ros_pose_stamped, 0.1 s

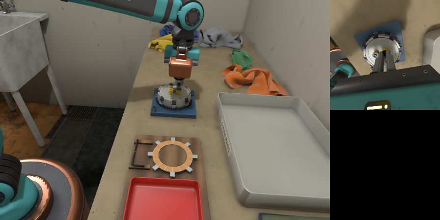R 719 7 96, 0 0 -100, 88 -47 -1, 9. Camera 421 -573 460, 31 73 -61, 93 -37 4
pose: {position: {x: 0.7188, y: 0.0070, z: 0.0961}, orientation: {x: -0.857, y: -0.515, z: 0.001, w: 0.003}}
gripper: {position: 0.0085}

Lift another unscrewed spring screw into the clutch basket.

pose: {position: {x: 0.7182, y: 0.0069, z: 0.0959}, orientation: {x: -0.669, y: -0.744, z: 0.002, w: 0.003}}
gripper: {position: 0.0000}
